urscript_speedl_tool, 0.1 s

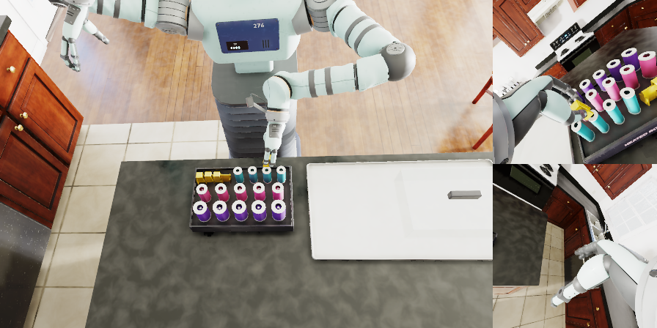R -429 580 633, 0 100 0, -58 0 -82, 81, tips 13 -10 103, 18 89 104, 3 90 105. L -26 886 494, -20 96 -20, -3 20 98, 13, tips 13 -26 104, 18 -51 105, 4 -51 105. Base. Camera 1046, -8 88 47, 100 10 0

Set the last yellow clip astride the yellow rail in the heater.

speedl(in_tool([0.000, 0.000, 0.000, 0.00, 0.00, 0.00]), a=5) # right
rq_move(0) # right
set_thumb([0.000, 0.000, 0.000]) # right
set_index([0.000, 0.000, 0.000]) # right
set_middle([0.000, 0.000, 0.000]) # right
speedl(in_tool([0.233, -0.006, 0.054, -0.03, 0.14, -0.04]), a=5) # left
rq_move(255) # left
set_thumb([0.000, 0.000, 0.000]) # left
set_index([0.000, 0.000, 0.000]) # left
set_middle([0.000, 0.000, 0.000]) # left
set_base([0.000, 0.000, 0.00])
